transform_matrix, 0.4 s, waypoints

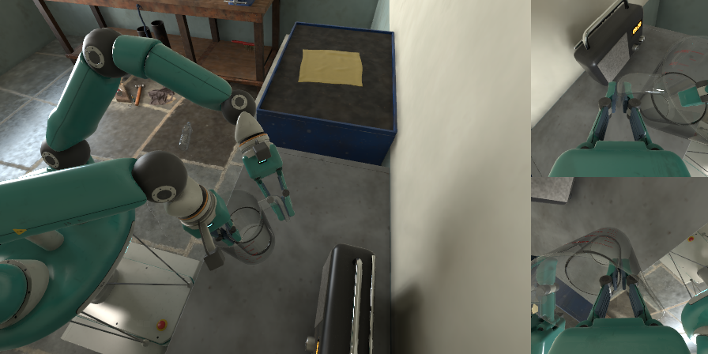R 583 71 147, 28 13 -95, -73 -61 -30, 5. L 679 138 180, 58 -62 -53, -80 -56 -22, 8. Camera 722 -133 662, -17 57 -80, 96 26 -2
right matrix: 0.621 -0.733 0.279 0.583 -0.780 -0.612 0.128 0.071 0.077 -0.297 -0.952 0.147; gripper: 0.005
left matrix: 0.166 -0.799 0.578 0.679 -0.550 -0.561 -0.618 0.138 0.818 -0.215 -0.533 0.180; gripper: 0.008

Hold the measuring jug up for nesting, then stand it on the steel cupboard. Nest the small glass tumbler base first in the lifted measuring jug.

right matrix: 0.620 -0.732 0.281 0.583 -0.780 -0.612 0.129 0.072 0.078 -0.300 -0.951 0.144; gripper: 0.000
left matrix: 0.169 -0.799 0.577 0.678 -0.549 -0.562 -0.619 0.138 0.819 -0.212 -0.534 0.181; gripper: 0.000
